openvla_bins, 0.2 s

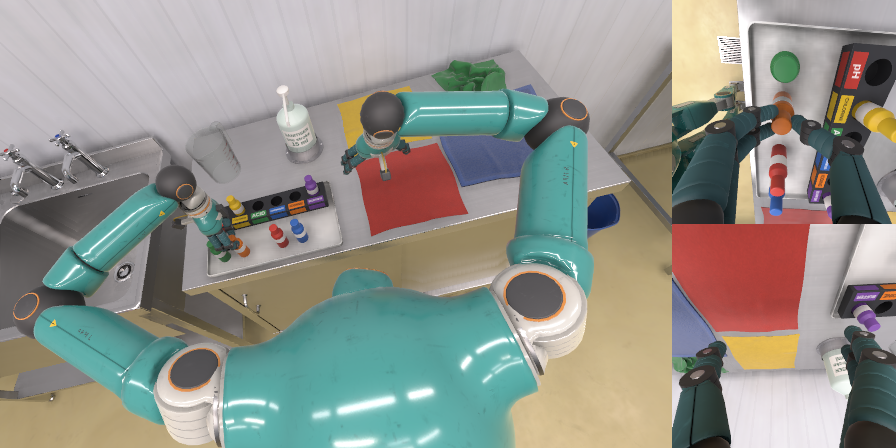R 93 -155 764, 8 10 99, -97 25 5, 126, tips 0 -75 146, 12 74 147, -12 74 147. L -270 36 834, 18 49 85, -19 -83 52, 13, tips 0 15 145, 12 -14 146, -12 -16 147. Base. Camera 1665, -18 -50 -85

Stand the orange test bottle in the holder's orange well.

128 128 128 128 128 128 255 128 128 128 128 128 128 128 128 128 128 128 128 128 128 128 0 128 130 129 128 128 128 128 128 128 128 128 128
